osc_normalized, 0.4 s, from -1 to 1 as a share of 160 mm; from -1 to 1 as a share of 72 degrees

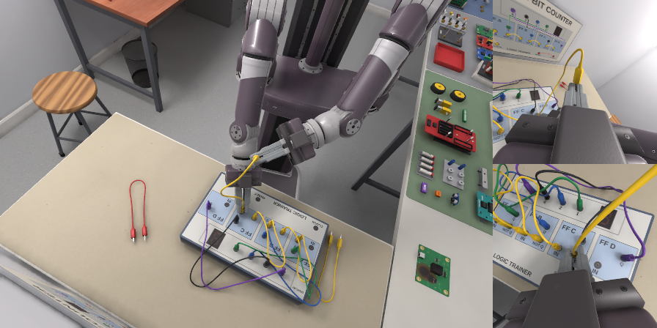R 499 -127 77, 59 19 -79, 31 -95 0, 11. L 481 -124 299, 55 -79 -25, -68 -60 41, 3. Base. Camera 844 -139 806, -56 -1 -83, -20 97 12

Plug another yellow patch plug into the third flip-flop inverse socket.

[0.004, -0.003, -0.022, 0.000, 0.000, 0.000, 1.00, -0.003, 0.001, 0.001, 0.000, 0.000, 0.000, 1.00, 0.000, 0.000, 0.000]
